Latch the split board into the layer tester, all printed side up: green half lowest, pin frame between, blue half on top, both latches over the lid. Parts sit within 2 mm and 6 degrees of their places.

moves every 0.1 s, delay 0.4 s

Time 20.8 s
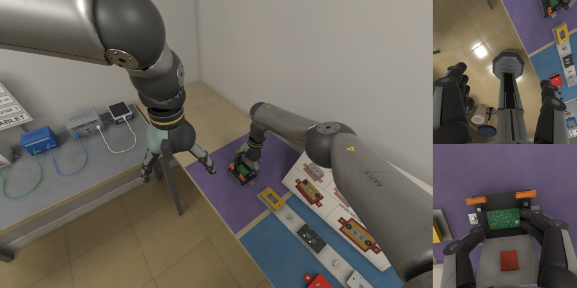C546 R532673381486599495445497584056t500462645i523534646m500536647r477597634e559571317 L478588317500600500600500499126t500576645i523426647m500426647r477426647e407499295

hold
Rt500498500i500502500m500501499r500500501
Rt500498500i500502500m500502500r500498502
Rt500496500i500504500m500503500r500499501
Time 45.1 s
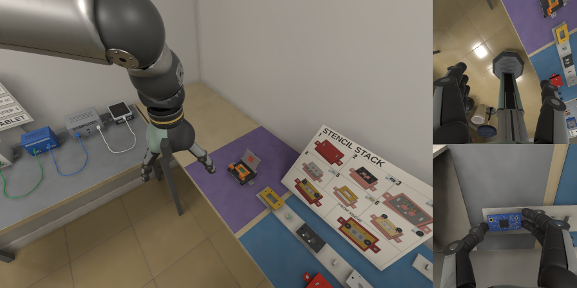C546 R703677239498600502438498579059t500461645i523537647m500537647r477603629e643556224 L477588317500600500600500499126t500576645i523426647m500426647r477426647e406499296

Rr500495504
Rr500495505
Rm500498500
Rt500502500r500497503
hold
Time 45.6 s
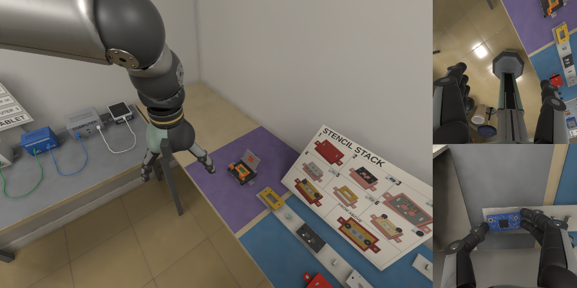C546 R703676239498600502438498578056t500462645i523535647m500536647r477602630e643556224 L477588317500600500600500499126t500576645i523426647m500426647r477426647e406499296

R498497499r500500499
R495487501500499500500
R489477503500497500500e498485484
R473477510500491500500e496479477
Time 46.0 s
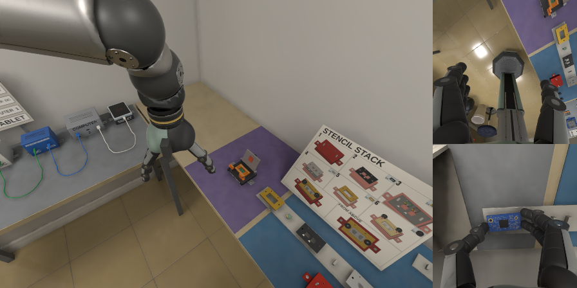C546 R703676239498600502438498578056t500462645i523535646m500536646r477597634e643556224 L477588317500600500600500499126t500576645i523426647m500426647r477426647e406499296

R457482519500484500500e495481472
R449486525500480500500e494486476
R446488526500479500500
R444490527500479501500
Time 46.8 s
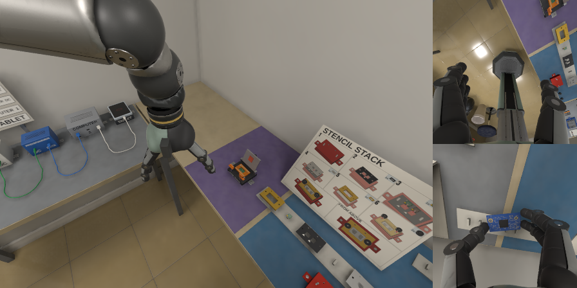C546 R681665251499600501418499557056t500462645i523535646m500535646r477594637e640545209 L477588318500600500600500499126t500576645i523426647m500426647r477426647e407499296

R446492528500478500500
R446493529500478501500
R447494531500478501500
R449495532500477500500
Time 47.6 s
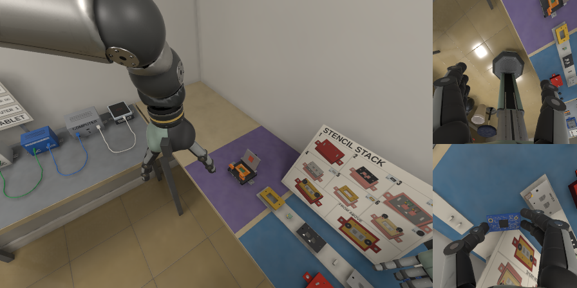C546 R633658276499600500400499493056t500462645i523535646m500535646r477594637e642545216 L477588317500600500600500499126t500576645i523426647m500426647r477426647e407499296

R453500539500475500500e492518561
R454500540500475500500e486514563
R454500542500474500500
R455502540500474500500
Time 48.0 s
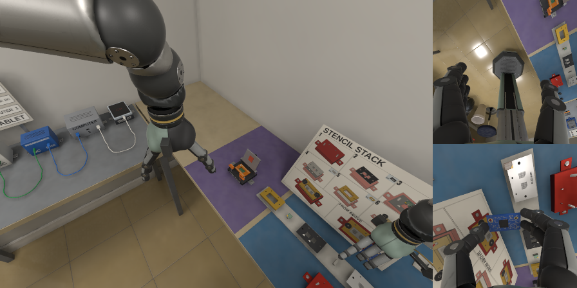C546 R612657293499600499410499456056t500462645i523535646m500535646r477594637e644553236 L477588317500600500600500499126t500576645i523426647m500426647r477426647e407499296

R454501541501474500500e470503561
R454501540501475500500e465495560
R455501541501474499500e460493557
R456502540500474499500e457496551
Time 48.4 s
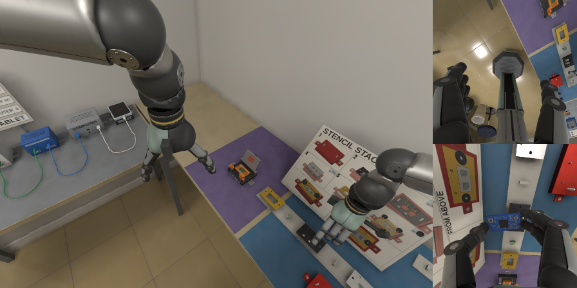C546 R592659311499600498433498425056t500462645i523535646m500535646r477594637e638561262 L477588317500600500600500499126t500576645i523426647m500426647r477426647e407499295

R455502543500474500500e453499547
R455503543500474500500e450501542
R456504542501474500500e447500538
R456505542501475500500
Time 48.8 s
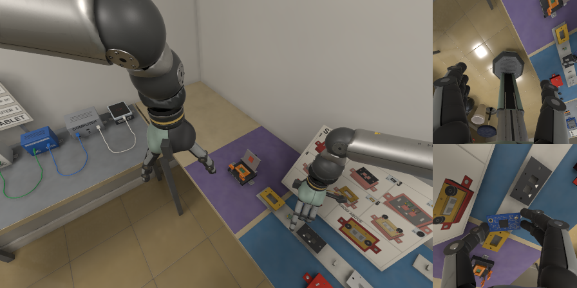C546 R570660332501600498473499404056t500462645i523535646m500535646r477594637e619560293 L478589317500600500600500499126t500576645i523426647m500426647r477426647e407499295

R458505542501476500500
R459507542501476500500
R462509542501477500500
R468511537501480500500
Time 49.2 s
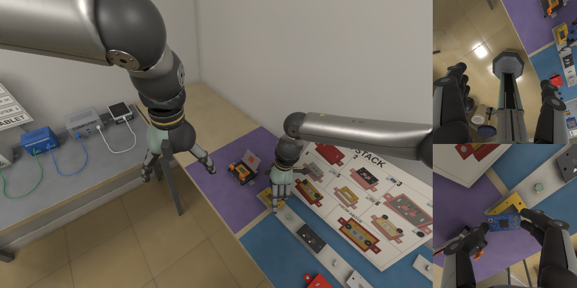C546 R553662349502600498508498400056t500462645i523535646m500535646r477594637e602560307 L478589317500600500600500499126t500576645i523426647m500426647r477426647e407499295

R475511529501485500500
R485512518501491500500
R493512509501495500500
R499507502
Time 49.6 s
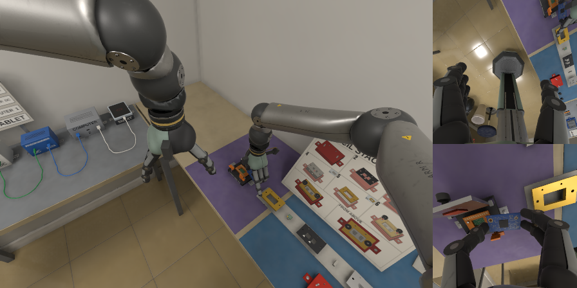C546 R535666368502600499543498410056t500462645i523535646m500535646r477594637e576562317 L478589317500600500600500499126t500576645i523426647m500426647r477426647e407499295

hold
R502499499
hold
hold
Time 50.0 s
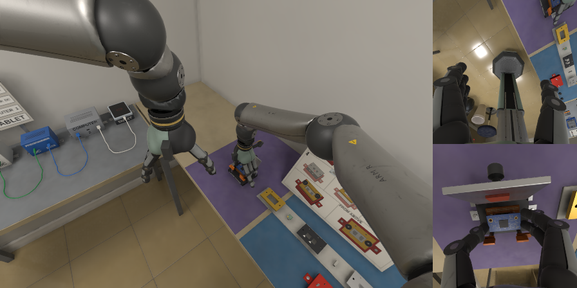C546 R528671377503600499557498418056t500462645i523535646m500535646r477594637e558567318 L478589317500600500600500499126t500576645i523426647m500426647r477426647e408499295

hold
hold
hold
hold
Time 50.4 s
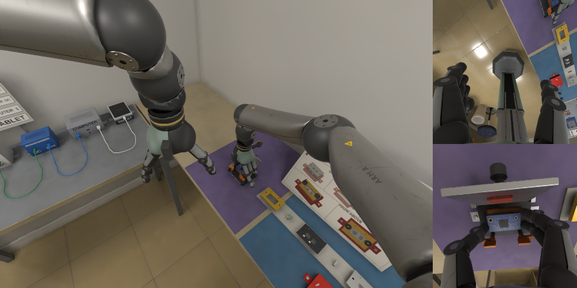C546 R527672378503600500557499418056t500462645i523535646m500535646r477594637e557567318 L478589317500600500600500499126t500576645i523426647m500426647r477426647e407499295

hold
R502500497
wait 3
R502500498499500502500
R503501498498500503500
hold
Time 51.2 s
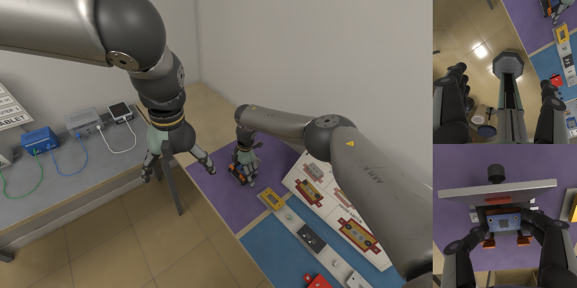C546 R528672377503600500557499418056t500462645i523535646m500535646r477594637e558567318 L478589317500600500600500499126t500576645i523426647m500426647r477426647e408499295

hold
hold
hold
hold
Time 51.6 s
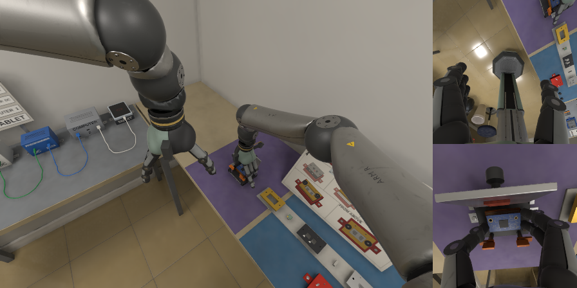C546 R529673377500600499557499418056t500462645i523535646m500535646r477594637e558568318 L478589317500600500600500499126t500576645i523426647m500426647r477426647e408499295

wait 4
R500498499
hold
R500499498
R500499498
hold
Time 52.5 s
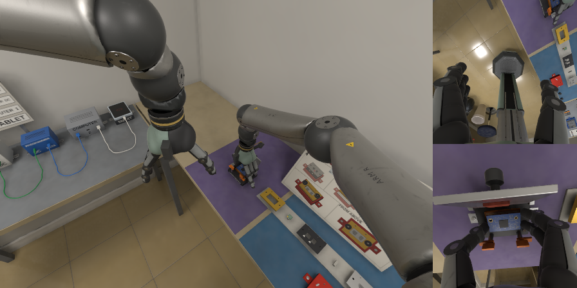C546 R528673377500600498557499418056t500462645i523535646m500535646r477594637e558568318 L478589317500600500600500499126t500576645i523426647m500426647r477426647e407499295

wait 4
R501500498499500501500
R501502498
R500502498
R500501498
hold
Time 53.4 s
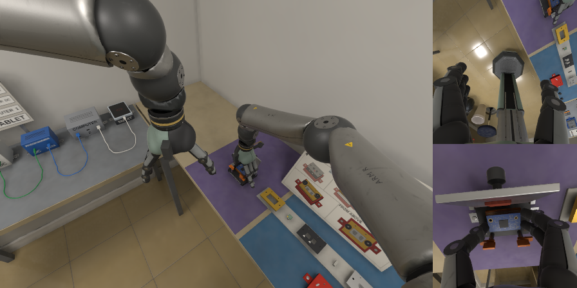C546 R528673378500600498557499418056t500462645i523535646m500535646r477594637e557568318 L478589317500600500600500499126t500576645i523426647m500426647r477426647e408499295

hold
Ri500499501r500504497
Rt500497502i500507502m500504502r500507494
Rt500484504i500532501m500517503r500507494
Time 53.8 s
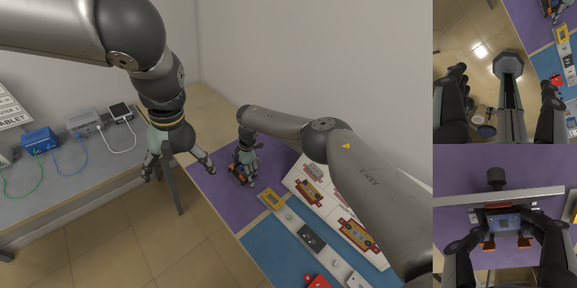C546 R528674378499600497557498418056t500462645i523535646m500535646r477594637e557569318 L478589317500600500600500499126t500576645i523426647m500426647r477426647e408499295

Rt500472503i500551493m500525502r500507494
Rt500467498i500553484m500532498r500507494
Rt500475497i500536483r500504496
Rt500487497i500517489m500514497r500503497
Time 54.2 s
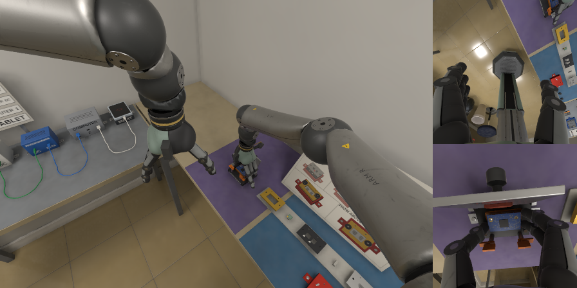C546 R528674378499600497557498418065t500458647i523545649m500541648r477596635e556569318 L478589317500600500600500499126t500576645i523426647m500426647r477426647e408499295

R500499498t500494499i500509493r500501499
Rt500495498i500505496
R501498498t500499499m500498500
R504495500t500501500m500496501r500499501
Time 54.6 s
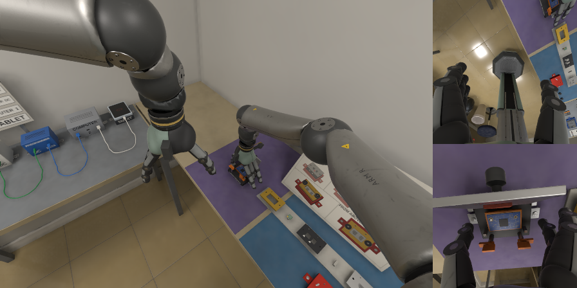C546 R528674378499600497557498418126t500428646i523598633m500572647r477601630e556569318 L478589317500600500600500499126t500576645i523426647m500426647r477426647e408499295

R506492502t500504501i500497502m500493502r500496504
R507491503501500499500t500502500i500500499m500498500r500500499
R507492502t500504499i500501499m500497499r500501499
R508491502t500503499m500498499
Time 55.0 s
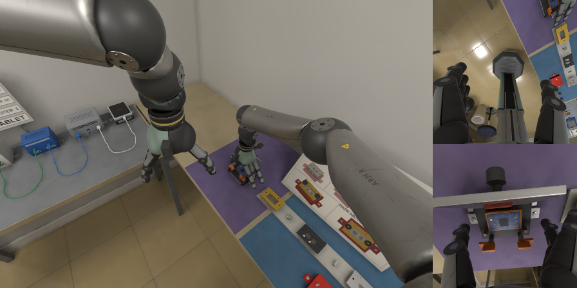C546 R528674378499600497557498418126t500426645i523603629m500572647r477603629e556569318 L478589317500600500600500499126t500576645i523426647m500426647r477426647e408499295

R508491503500499500500t500503499m500497499
R507491503t500503500m500496500
R506491502t500504500m500496500
R508491503t500504500m500496500
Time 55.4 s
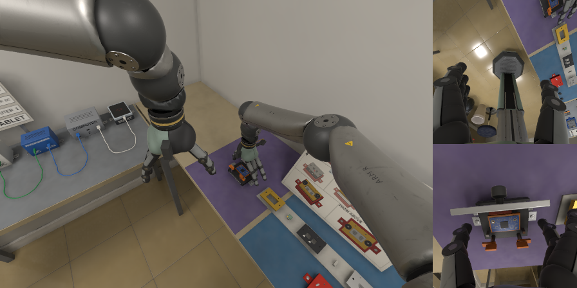C546 R531670380500600498557498418120t500430645i523602629m500567647r477602630e557567318 L478589317500600500600500499126t500576645i523426647m500426647r477426647e408499295

R508491503m500495500
R507491502500500499500t500503500m500495500
R507491502501499499500t500504500m500495500
R506491502m500496500
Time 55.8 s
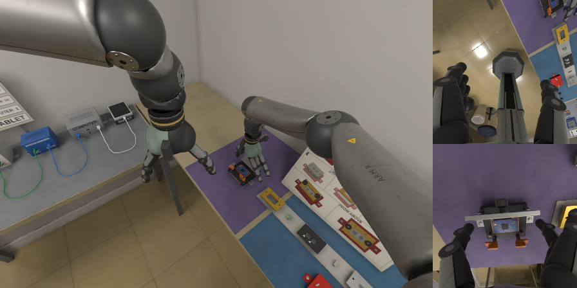C546 R534667382500600498558498418111t500434645i523603629m500563647r477603629e558565319 L478589317500600500600500499126t500576645i523426647m500426647r477426647e408499295

R507491502t500504500m500495500
R507492502m500496500
R507492502t500503500m500497500
R504494501t500503500
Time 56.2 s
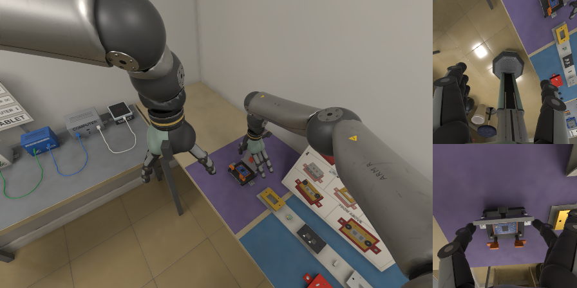C546 R537663384501600499558498419102t500438645i523603629m500557647r477603629e558563319 L478589317500600500600500499126t500576645i523426647m500426647r477426647e408499295

Rt500504499
Rt500504499
Rt500501500m500497500
Rt500503500i500496504m500491500r500496504
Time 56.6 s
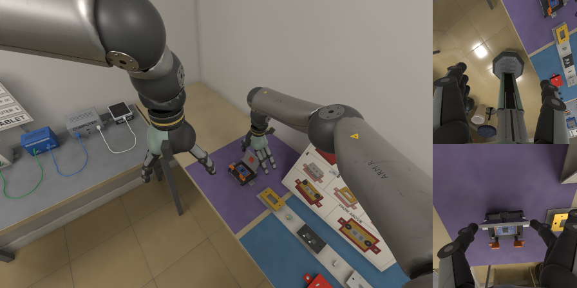C546 R540660386501600499559499419094t500441645i523603629m500553647r477603629e558562319 L478589317500600500600500499126t500576645i523426647m500426647r477426647e407499295

R501499497t500502500i500499500m500497500r500499500
Rt500505500i500500499r500501499
Ri500502498m500501500r500502498
Rt500504500
Rt500504500
